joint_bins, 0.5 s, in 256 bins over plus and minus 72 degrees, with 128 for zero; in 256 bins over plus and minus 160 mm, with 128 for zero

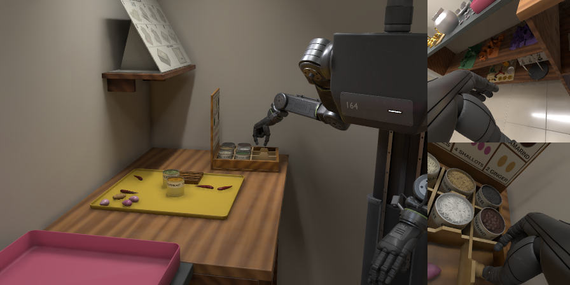R joints -50 8 96 80 62 -58 -21, -181 -664 74, 0 0 -100, 21 -98 0, 14, tips 13 21 104, 13 58 106, 5 37 61, -8 34 54, -18 34 48. L joints -7 54 -58 135 -16 -67 68, 266 149 4, 0 0 -100, -98 18 0, 81, tips 13 10 103, 18 -89 104, 3 -90 105, -11 -90 102, -24 -88 86. Torso joints 832. Base. Camera 1141 583 521, -63 -74 -24, -76 65 0

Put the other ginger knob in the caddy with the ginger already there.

142 117 119 170 100 115 166 44 128 128 128 128 128 128 128 128 129 128 128 129 128 128 129 128 128 128 128 128 128 128 255 128 128 128 128 128 128 128 128 128 128 128 128 128 128 128 128 128 128 128
